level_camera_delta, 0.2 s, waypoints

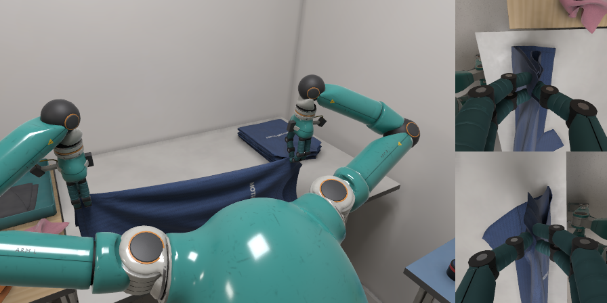R 222 498 891, -7 99 13, 41 15 -90, 0, tips 0 -6 146, 12 10 146, -12 12 147. L -342 495 635, -5 99 12, -42 -13 90, 0, tips 0 8 145, 12 -7 146, -12 -6 146. Base. Camera 1531, 1 48 88, 100 -3 0

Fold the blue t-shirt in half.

R493511516497500499500t500532478i500476488m500474487 L493511513497500499500t500470480i500524487m500524486 B500500500
